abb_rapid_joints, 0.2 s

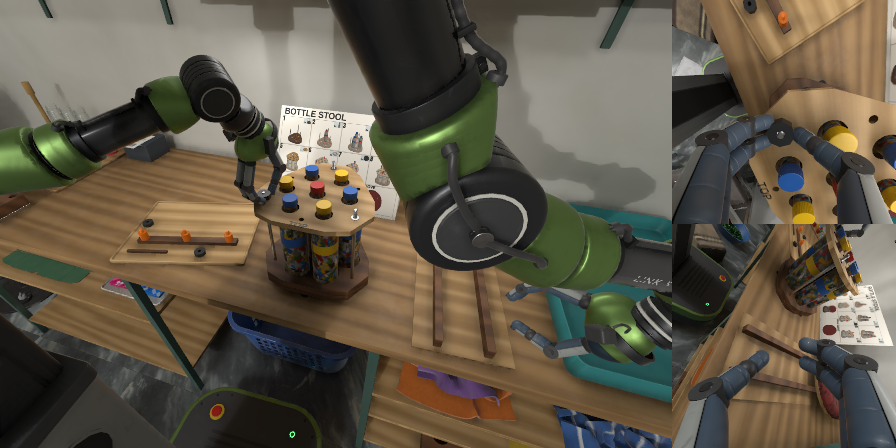R joints 78 22 57 0 -106 -121, 231 -566 177, 41 74 -54, 63 19 75, 32, tips 0 -25 145, 12 24 147, -12 24 147. L joints -49 -6 111 -17 -70 -154, 364 -67 237, -1 1 -100, 91 -40 -2, 19, tips 0 17 143, 12 -19 146, -12 -19 145. Torso joints 844. Base. Camera -124 -343 604, 74 18 -64, 24 -97 0
T_ROB_R: MoveAbsJ [78.2,22.0,57.3,-0.1,-106.0,-120.7], vmax, fine, tool0;
T_ROB_R: g_MoveTo 31.8;
T_ROB_R: Set_thumb [0.0,-24.9,145.4];
T_ROB_R: Set_index [11.5,24.3,146.8];
T_ROB_R: Set_middle [-11.5,23.7,147.0];
T_ROB_L: MoveAbsJ [-49.3,-5.9,111.1,-16.8,-69.6,-153.6], vmax, fine, tool0;
T_ROB_L: g_MoveTo 19.2;
T_ROB_L: Set_thumb [0.0,17.2,143.2];
T_ROB_L: Set_index [11.5,-19.2,145.9];
T_ROB_L: Set_middle [-11.5,-18.8,145.4];
Set_torso [844.0];
Set_base [0.0,0.0,0.0];

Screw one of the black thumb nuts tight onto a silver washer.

T_ROB_R: MoveAbsJ [78.2,21.9,57.5,-0.1,-106.1,-120.6], vmax, fine, tool0;
T_ROB_R: g_MoveTo 31.4;
T_ROB_R: Set_thumb [0.0,-24.5,145.6];
T_ROB_R: Set_index [11.5,24.5,146.7];
T_ROB_R: Set_middle [-11.5,23.6,147.0];
T_ROB_L: MoveAbsJ [-47.0,-7.3,112.4,-8.3,-65.8,-167.2], vmax, fine, tool0;
T_ROB_L: g_MoveTo 14.3;
T_ROB_L: Set_thumb [0.0,18.2,143.2];
T_ROB_L: Set_index [11.5,-20.3,145.9];
T_ROB_L: Set_middle [-11.5,-19.8,145.4];
Set_base [-0.1,0.1,0.0];
